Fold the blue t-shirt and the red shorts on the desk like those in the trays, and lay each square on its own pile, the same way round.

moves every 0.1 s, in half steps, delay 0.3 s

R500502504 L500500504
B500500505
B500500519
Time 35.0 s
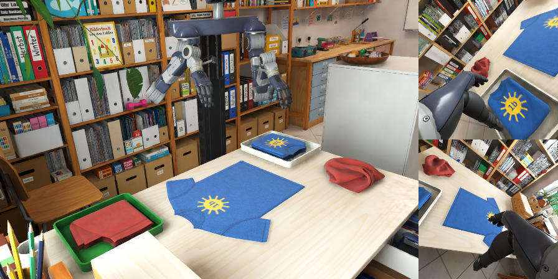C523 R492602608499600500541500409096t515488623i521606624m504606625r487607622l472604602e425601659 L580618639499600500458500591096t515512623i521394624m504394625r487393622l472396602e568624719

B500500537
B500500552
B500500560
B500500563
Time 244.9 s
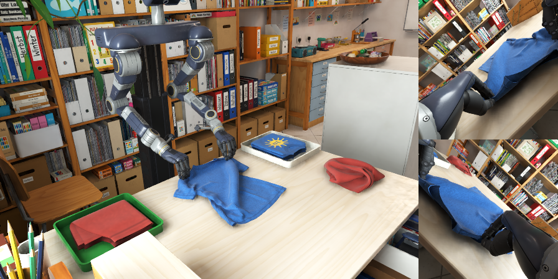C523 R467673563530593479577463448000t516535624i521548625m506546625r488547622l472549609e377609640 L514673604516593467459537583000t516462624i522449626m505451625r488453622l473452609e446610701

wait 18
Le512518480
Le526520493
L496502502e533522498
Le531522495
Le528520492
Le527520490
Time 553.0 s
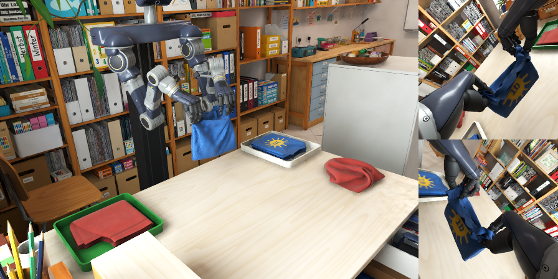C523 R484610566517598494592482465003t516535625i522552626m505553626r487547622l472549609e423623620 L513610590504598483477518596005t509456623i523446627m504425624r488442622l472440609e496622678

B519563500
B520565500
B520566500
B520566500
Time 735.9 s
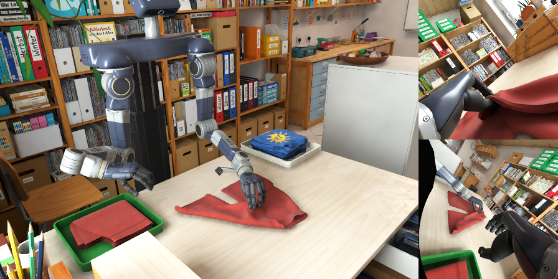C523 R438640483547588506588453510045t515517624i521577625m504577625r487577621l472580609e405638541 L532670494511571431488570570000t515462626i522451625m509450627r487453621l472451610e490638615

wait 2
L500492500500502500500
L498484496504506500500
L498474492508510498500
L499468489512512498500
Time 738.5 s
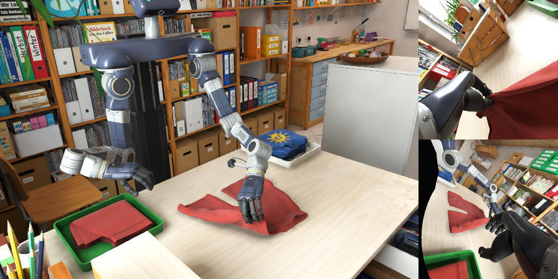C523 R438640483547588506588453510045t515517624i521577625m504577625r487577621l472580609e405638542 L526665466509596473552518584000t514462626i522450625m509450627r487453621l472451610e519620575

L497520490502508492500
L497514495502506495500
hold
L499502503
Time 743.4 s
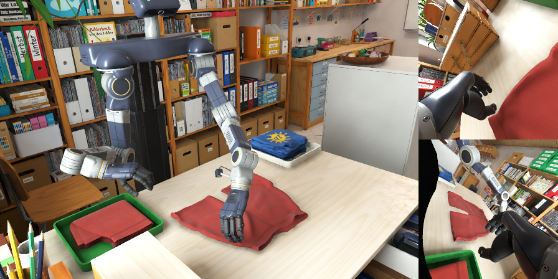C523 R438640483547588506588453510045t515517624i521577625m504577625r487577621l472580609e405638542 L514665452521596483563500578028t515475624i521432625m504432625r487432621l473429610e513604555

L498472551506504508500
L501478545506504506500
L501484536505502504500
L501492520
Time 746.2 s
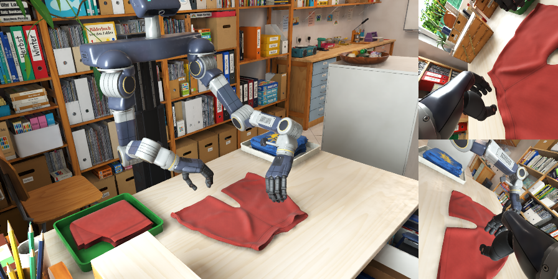C523 R486649501528596506593471520033t515523624i521571626m504571625r487571621l472574609e412638549 L554655486517596479568504573033t515477624i521429625m504429625r487429621l473427610e533615582

R549510562497484506500e485494433 L526506511499502498500
R546510564498484505500e493492429 L524504512
R543512568498484505500e506490431 L522506511499500498500
R542512570497484506500e519488433 L519508510499502498500
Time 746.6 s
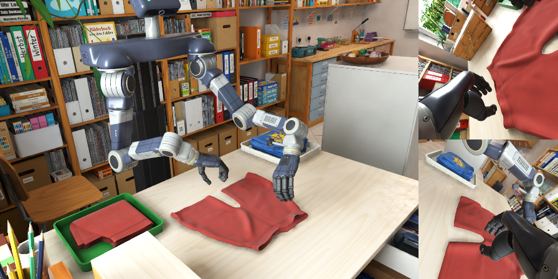C523 R500652515520598507591478534033t515523624i521571626m504571625r487571621l472574609e408638538 L562656489518596478569503572033t515477624i521429625m504429625r487429621l473427610e535615583

R542512570496486505500e531484436 L519508510
R544510569497486504500e543482441 L518508508497500499500
R545512567497486506500 L517508507
R547514563497488506500 L514510506499500498500
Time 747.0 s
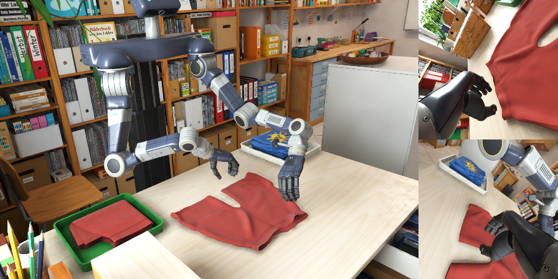C523 R510655530514599507588484546033t515523624i521571626m504571625r487571621l472574609e409636523 L566658491519596477570503572033t515477624i521429625m504429625r487429621l473427610e536613583

R550516559496490505500 L512510505
R552516558496490505500 L512512505498500496500
R553516556496492505500 L511514503
R553518556496492505500 L509518504500500496500
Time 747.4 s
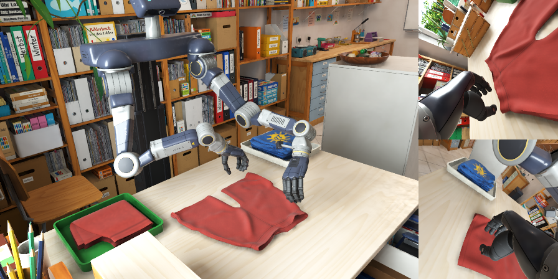C523 R519657543509599506584489554033t515523624i521571626m504571625r487571621l472574609e421631511 L570660492519595476569504572033t515477624i521429625m504429625r487429621l473427610e537612583

R550518550497492504500 L508518502
R544516544497494504500 L505518502501498497500
R538514536497496504500 L503514501500498496500
R530512531496496502500 L501512502
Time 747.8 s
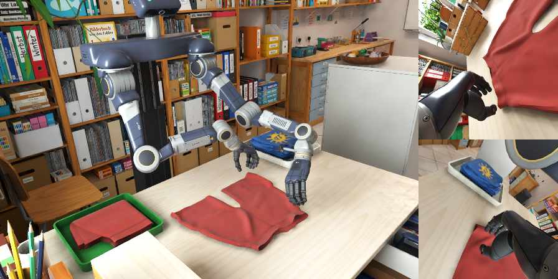C523 R532662557503600502579496561033t515523624i521571626m504571625r487571621l472574609e439625508 L573664493522595476570502572033t515477624i521429625m504429625r487429621l473427610e537612583

R521510523498498501500 L501510502501500497500
R516506517 L500506500
R506502508500500500500
R501500502
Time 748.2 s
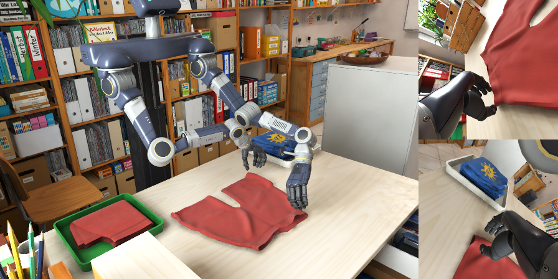C523 R539665564501600500577499563033t515523624i521571626m504571625r487571621l472574609e451620511 L575667493524594476569501572033t515477624i521429625m504429625r487429621l473427610e537612582

hold
hold
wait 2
R495500498 L496498500
R494500497 L495498498
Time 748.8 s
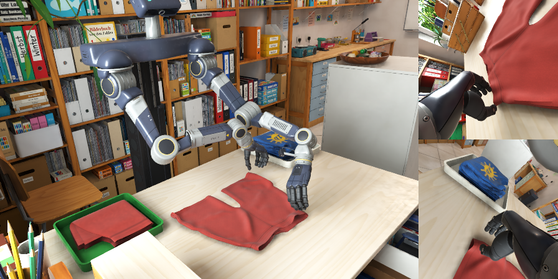C523 R542666566500600500577500563033t515523624i521571626m504571625r487571621l472574609e454619512 L575668493524594476569500572033t515477624i521429625m504429625r487429621l473427610e537612582

hold
hold
hold
R498506501 L498502501
R498512501 L498508501
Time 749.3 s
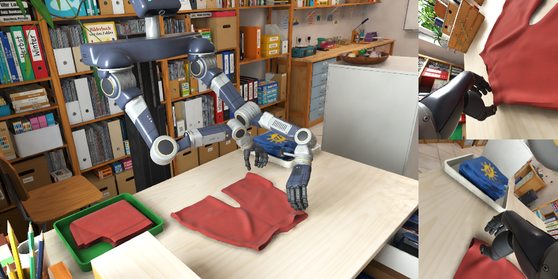C523 R541666565500600500577500563033t515523624i521571626m504571625r487571621l472574609e454619512 L575669493524594477569500572033t515477624i521429625m504429625r487429621l473427610e537612582

R498518501 L496512502
R497522499e502498499 L496514502
R497524499e502500499 L496516502
R498522501 L498516501
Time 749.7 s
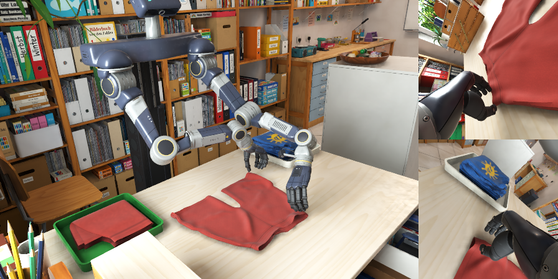C523 R541668565500600500577500564033t515523624i521571626m504571625r487571621l472574609e454619512 L575670493524594477569500572033t515477624i521429625m504429625r487429621l473427610e537612581

R498524501 L498516501
R498522501 L498516501
R498518501 L498514501
R498514501 L496510502
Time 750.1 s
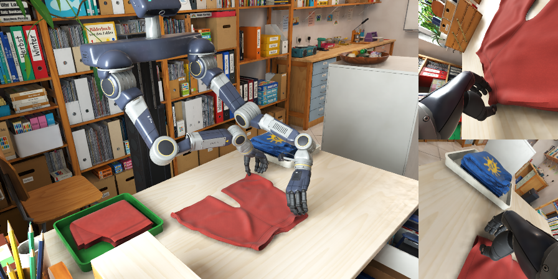C523 R541673565500600500577500563033t515523624i521571626m504571625r487571621l472574609e453620513 L575673493524594477569500572033t515477624i521429625m504429625r487429621l473427610e536612581

R498508501 L496504502
hold
hold
R496504497t501504500i500495500m500496500r500496500l500496500 L496502500t500495500i500503500m500504500r500504500l500503500
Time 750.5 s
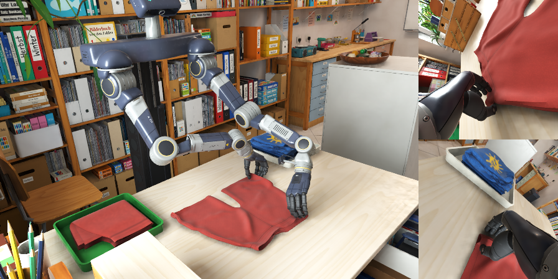C523 R542677566500600500577500563033t515522624i521571626m504571625r487571621l472574609e453620514 L575676493524594476569500572033t515477624i521429625m504429625r487429621l473427610e536611579

Rt501505500i500494500m500495500l500495500 Li500504500m500505500r500505500l500504500
R495504498i500494500m500495500r500496500l500495500 L496502500t500495500i500504500m500505500l500504500
R495504498t500504500i500494500m500495500r500496500l500495500 L496502500t500496500i501504500m500505500r500505500l500505500
R495504498t500504500i500494500m500495500r500496500l500495500 Lt500496500i501504500m500505500r500505500l500505500
R495504498t500504500i500494500m500495500r500496500l500494500 L496502500t500496500i500505500m500505500r500505500l500505500
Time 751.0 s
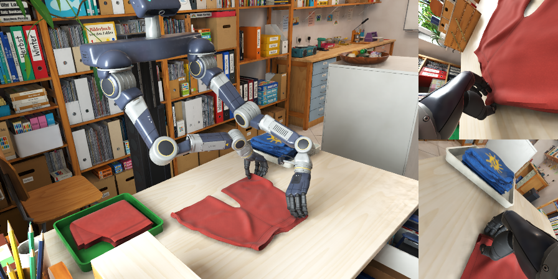C523 R542677565500600500577500563028t515524624i521567626m504568625r487568621l472570609e453620514 L575676492524594476569501572027t515474624i520431625m504432625r487432621l473429610e536611579

R495504498t500505500i500494500m500495500r500496500l500494500 Lt500496500i500505500m500505500r500505500l500506500
R495504498t500505500i500494500m500495500r500496500l500494500 L496504500t500495500i500505500m500505500r500505500l500506500
R495504498t500505500i500493500m500494500r500495500l500494500 Lt500495500i500505500m500506500r500505500l500506500
R495504498t500506500i500493499m500494500r500495500l501494500 L496504502t500495500i500506500m500506500r500505500l500506500
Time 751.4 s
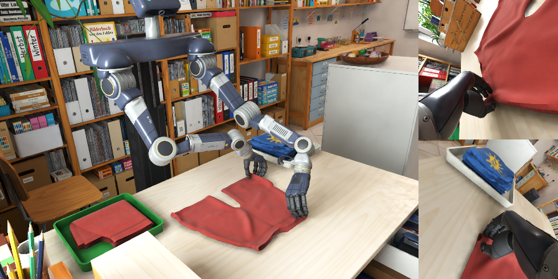C523 R541677565500600500577500563018t515527624i521559626m504562626r487563621l472564609e452621514 L574676492524594476569501572017t515469624i521435625m504438626r487438621l473435610e536611579

Rt500506500i500492498m500494500r500495500l501494500 L498504501t500495500i500506500m500506500r500505500l500506500
R495506498t500507499m500494499r500495500l500494500 L496504502t500494500i500507500m500506500r500505500l500506499
R495506498t500505499m500494499r500495500l500495500 L496504502t500494499i500507499m500506499r500505500l500506499
R494506497t501509498i499496499m500498499r500492500 L496506502t500492499i500508499m500505499r500505500
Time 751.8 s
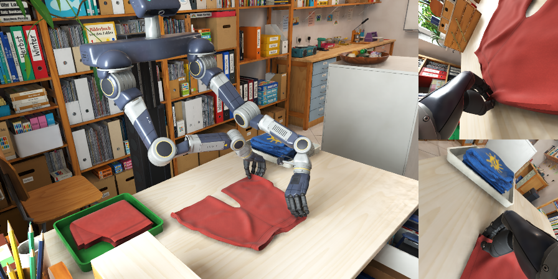C523 R540677564500600500577500563007t515531625i521552626m504555626r487558621l472556610e452621513 L574676491524594476569501572006t515464625i521441626m504445626r487444622l472443610e536611578

Rt502521493i499490496m501495497 L496506502t500495499i500505499m500502499r501504500
R495506498t504532486i498483492m501492495 L496506502t501482494i499510496m501505497
R495506498t504533484i497481491 Lt503470487i499516493m501509495
Rt504533484m500491495 Lt504462482i498520491m501512494
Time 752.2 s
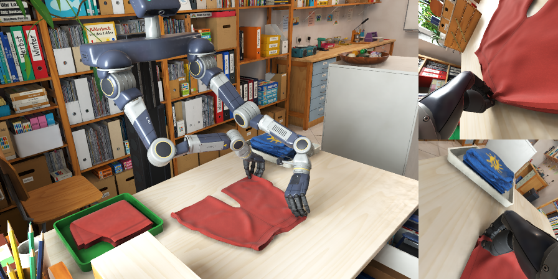C523 R540677564500600500577500563001t515533625i521549625m504550626r487552622l472550610e451621513 L573676491524594476569501572000t515463626i521445626m504450626r487450622l472450609e536611578

hold
Rt504533485 Lt503465482
Rm502492496
Ri497480490
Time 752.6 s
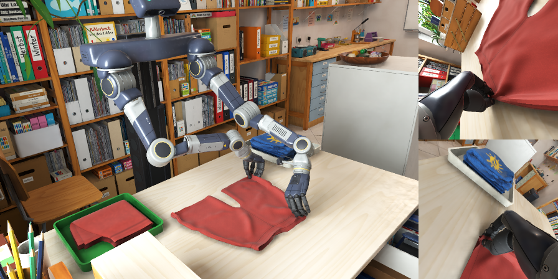C523 R540677564501600500577499563000t515536624i522549625m504550625r487547622l472549610e451622513 L573676490525594476569501572000t516460625i523447626m504450626r488453622l472451609e536610578

hold
Rm500491495
hold
R497504499
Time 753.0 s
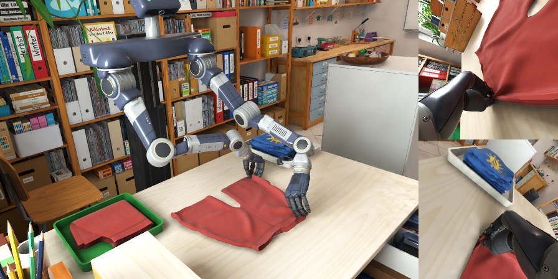C523 R540677564500600500577499563000t515537624i522550625m504549625r487547621l472549610e451622513 L574676490525594476569501572000t517460625i524446626m504450626r488453622l472451609e536610578

R495500498500500500500i498479490m502492496 L493506504500500500500
R493492495501500497500 L493502504499502503500
R489484492503500496500 L492498502497502504500
R485476490504500495500 L491494500497502504500
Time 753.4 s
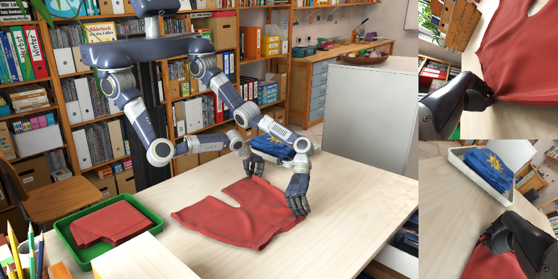C523 R540677564500600500577500563000t514538624i521551626m502548624r487547622l472549610e451622513 L574676490525594476569500572000t517459625i524446626m504450626r488453622l472451609e536610578

R483468489505500493500 L490490498496502505500
R482464487507500492500 L492484498494504506500
R478460485507500492500 L492482498494504506500
R476456481505500493500 L491480496494502506500
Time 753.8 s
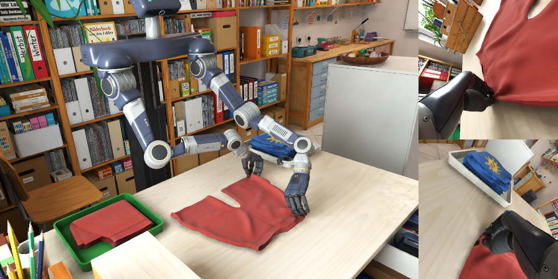C523 R538674562503600502577497563000t515538624i521551626m503548625r487547622l472549610e447623512 L573676490522594474570503572000t517459625i524446626m504450626r488453622l472451609e535611578

R473456480505500493500 L488478495494502506500
R472454477506500494500 L488476495496502505500
R469454476506500494500e467504488 L488476495496502505500
R469454476505500493500 L490476494495502503500
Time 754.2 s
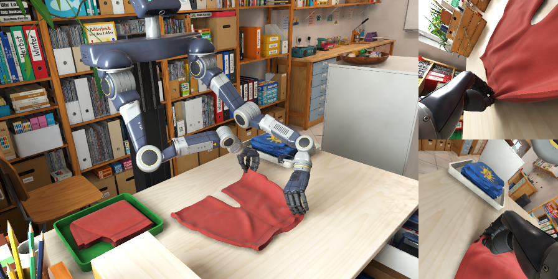C523 R534665559509599507577489563000t515538624i521551626m503548625r487547622l472549610e439626510 L571672489518594469571509570000t517459625i524446627m504450626r488453622l472451609e536611578

R468456474504502495500 L490478494496502502500
R468458474504502495500 L490478494497502504500
R465462473504500495500 L487478493
R464466471503500496500 L486478491498500501500
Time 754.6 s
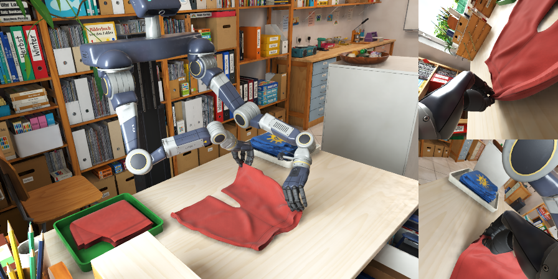C523 R528655554514598511576482562000t515538624i521551626m503548625r487547622l472549610e431628508 L569667488514593466572514568000t517459625i524446627m504450626r488453622l472451609e535611579

R463466470503502496500 L484478491e504498503
R461468469503502496500 L484476491e503498501
R458470468504500498500 L483476489501500497500e499500498
R457472466504500498500 L479478486
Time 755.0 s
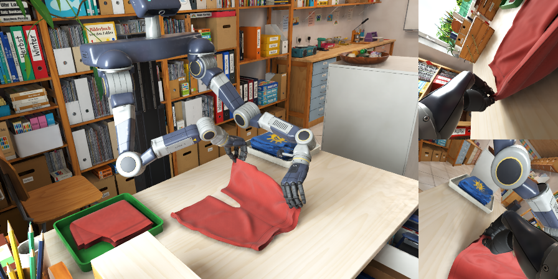C523 R522648548518597514576478561000t515538624i521551626m503548625r487547622l472549610e423630510 L567664486512593465572516567000t517459625i524446627m504450626r488453622l472451609e535611579

R458476464503500496500 L480480484501500497500
R458480464 L480482484501498497500
R456484465502502499500 L478484485501498497500
R456490465504502498500 L475490484500500496500
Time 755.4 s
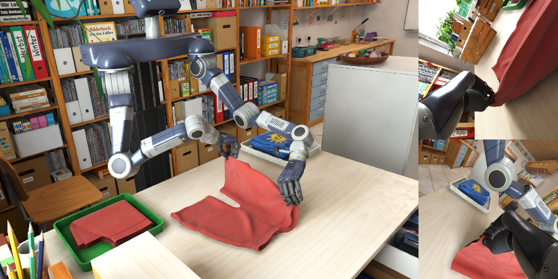C523 R513640540521596516576474559000t515538624i521551626m503548625r487547622l472549610e415632513 L563658483513593465572515567000t517459625i524446627m504450626r488453622l472451609e535612579

R456498465503502496500 L474496482500500496500
R455504463501502497500 L473498480502498495500
R455506463502502499500e481506533 L470500478503496496500
R455510463502502499500e485504531 L469498476502498495500
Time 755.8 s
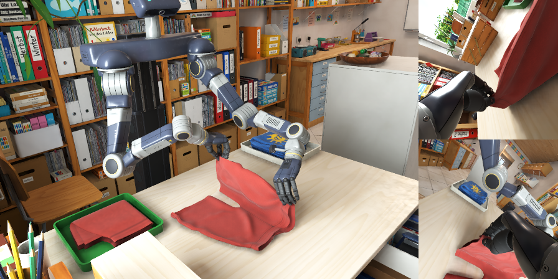C523 R504637532523596518576471558000t515538624i521551626m503548625r487547622l472549610e409634519 L559655479516592465572513568000t517459625i524446627m504450626r488453622l472451609e534612578

R453512464502502499500 L469500476503498494500
R454514466502502499500t504532485 L468498474503496494500
R456516465501502497500 L469498476502496492500
R459518465501502497500 L470498478502498492500
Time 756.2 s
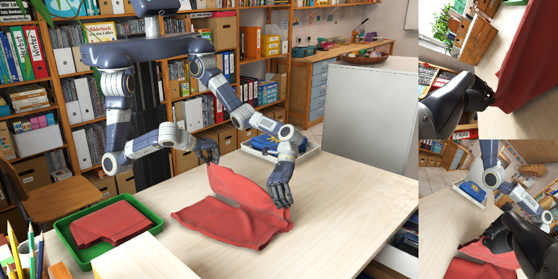C523 R494638523526595519576468556000t515538624i521551626m503548625r487547622l472549610e405636528 L553655474520592467571509569000t517459625i524446627m504450626r488453622l472451609e532612576

R460520467502502499500 L471502479502498492500
R461526469504500498500 L473506480504496491500
R463532470503500496500 L473514480504496491500
R464536471501502497500 L473518480503496489500
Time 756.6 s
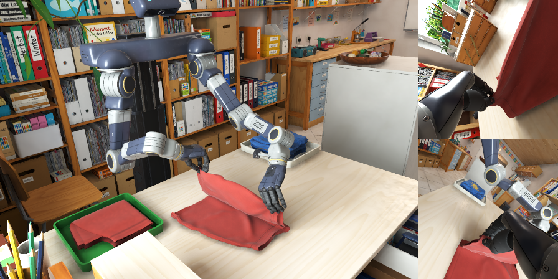C523 R485642515529594519576465554000t515538624i521551626m502548625r487547622l472549610e406638537 L547656468525592470570504571000t517459625i524446627m504450626r488453622l472451609e529611572

R465540473501502497500 L474522482503496489500
R468542474504502498500 L477520483502496490500
R471540479504502498500 L478520485502496492500
R474538482501500497500 L482520487502496492500
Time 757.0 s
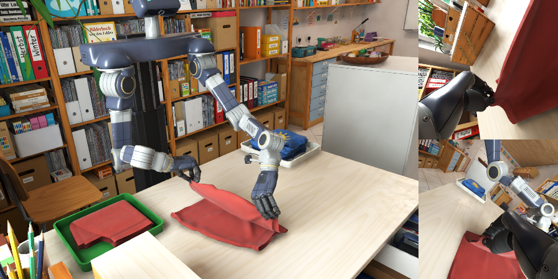C523 R478647509531593521576463553000t515538624i521551626m502548625r487547622l472549610e408638542 L542658464531591474568498573000t517459625i524446627m504450626r488453622l472451609e526610568

R478536485501500497500 L484518488502496492500
R482534487 L486516491502496492500
R485528490500502500500 L488514495502496495500
R489524492499502498500 L491512496502498495500
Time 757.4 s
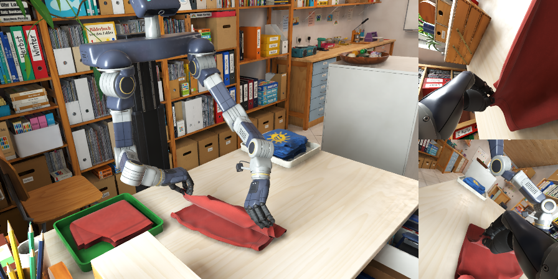C523 R471657504533592523576460551000t515538624i521551626m502548625r487547622l472549610e409638543 L537663460539589477566491575000t517459625i524446627m504450626r488453622l472451609e523609564

R491518496 L494508497
R495512498 L495506498501498497500
R497506499
hold
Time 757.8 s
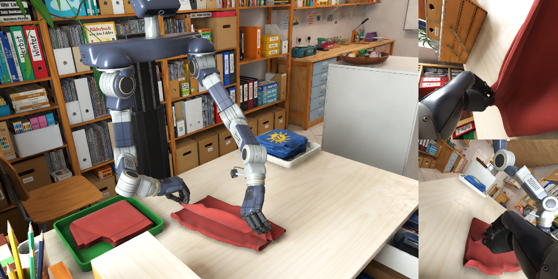C523 R468664500535591523575458551000t515538624i521551626m502548625r487547622l472549610e409638543 L535667457544587480563486577000t517459625i524446627m504450626r488453622l472451609e520607562

hold
hold
hold
R499498503502502499500
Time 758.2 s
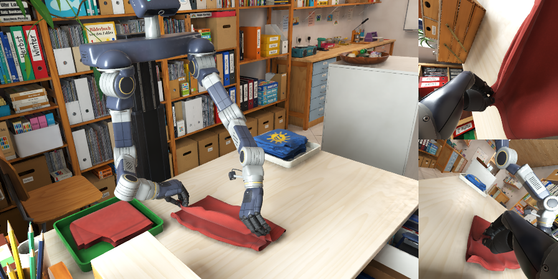C523 R467666499535591523575458551000t515538624i521551626m502548625r487547622l472549610e409638543 L534668457546587481562485577000t517459625i524446627m504450626r488453622l472451609e519607561

R500498504
R501498506500500500500 L500498504
hold
L502500504
hold
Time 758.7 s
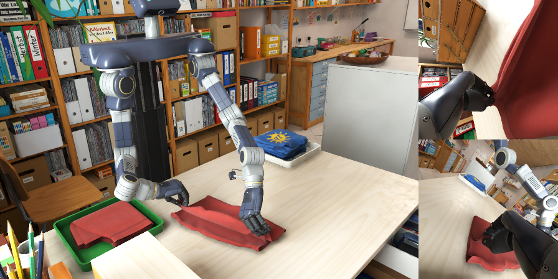C523 R467666500536590523576457550000t515538624i521551626m502548625r487547622l472549610e409638543 L534668457545587481562485577000t517459625i524446627m504450626r488453622l472451609e519607561

hold
L499496503
hold
hold
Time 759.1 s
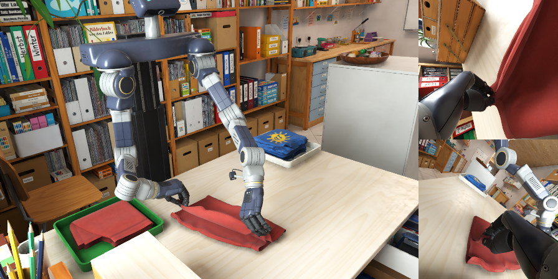C523 R467666500535591523575458550000t515538624i521551626m502548625r487547622l472549610e409638543 L534668457545587481562485577000t517459625i524446627m504450626r488453622l472451609e519607561

hold
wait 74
R498506501497500506500 L496504502
R496514500492500511500 L494510501
R495520498490498515500 L493512499
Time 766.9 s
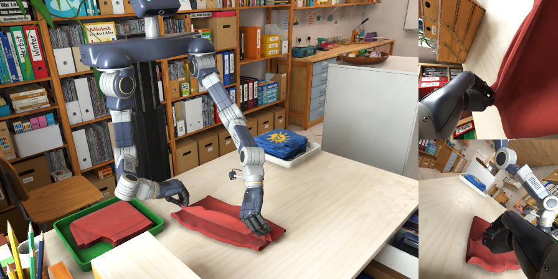C523 R467666500535591523575458550000t515538624i521551626m502548625r487547622l472549610e409638543 L534668457545587481562485577000t517459625i524446627m504450626r488453622l472451609e519607561

R495522498490498515500 L492512498
R495520498490498515500 L492512498
R496516500490498512500 L493510499
R498508501493500508500 L496506502
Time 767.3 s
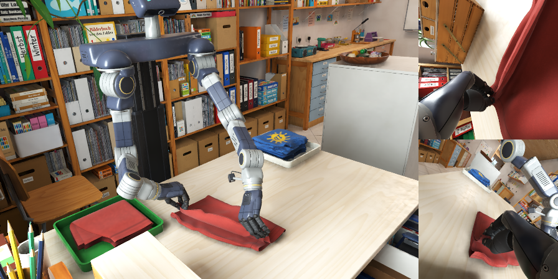C523 R466670499527594518578467553000t515538624i521551626m502548625r487547622l472549610e410638544 L533670457546587481562484577000t517459625i524446627m504450626r488453622l472451609e518607560

hold
hold
Lt502467483i495520491m501511494
Rt503522490i499487494m502498497r500505501l499505500 L499498503t501478489i496513494m501504496r499495501l499496501
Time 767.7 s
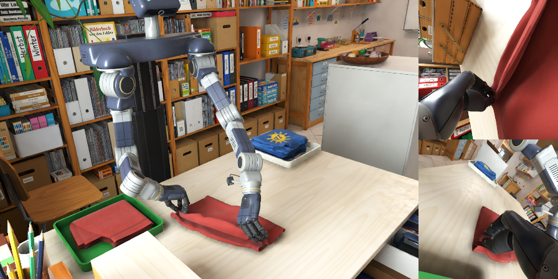C523 R465673498520597513580476555000t515538624i521551626m502548625r487547622l472549610e410638544 L532673456545587481562485577000t517459625i524446627m504450626r488453622l472451609e516606559

R499500503t501503497i500503499m501509500r500510500l499511501 Lt499499497i498497499m501491499r499490500l499488501
Rt500489500i499514500m501514500r499518500l498518501 Lt499514500i499488500m501483500r499482500l500482501
Rt500486501i498516500m501516501r500513500l500514500 Lt498518501i498488499m501486500r501487500
Rt500486502i499514500m501512501r501508500l501507499 Lt499516501m501489500r501492500l501493499
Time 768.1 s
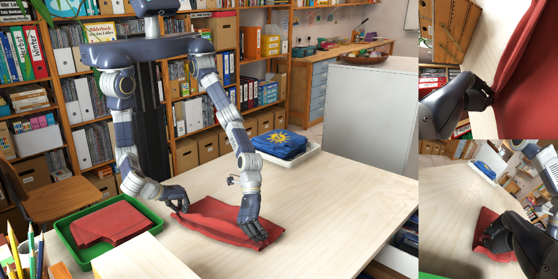C523 R465673498520597513580476555000t515539624i523552626m503550625r487550622l472552610e410638544 L532673456545587481562485577000t516458624i523445627m503450625r487450622l472448609e516606559

Rt500495500i499505499m500505500r501505500l502504499 Lt500506500i499497499m500495500r500495500l501496499
Rt500499500 Lm500498500
Ri500499500 Lt500499500
R499500503
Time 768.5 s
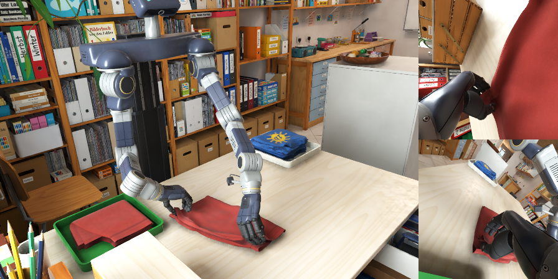C523 R465673498520597513580476555027t515526624i521568626m504567626r487565622l472567610e410638544 L532673456546587481562485577027t515474624i521432626m504433625r488435622l472432609e516606558

hold
L499500503
hold
hold
hold
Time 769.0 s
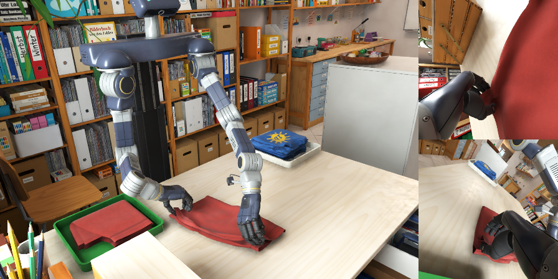C523 R465673499520597513580476555026t515526624i521568625m504567625r488568622l473570609e410638544 L532673456546587481562485577027t515474624i521433625m504432625r487432622l473430609e516606558

hold
R494500497497500506500 L493498499496502502500
R487500489492500511500 L486498491494504506500
R482498483488500516500 L477500487491506509500
R480498479487500518500 L472498486490508510500
R481492481491500516500 L472492490491508509500
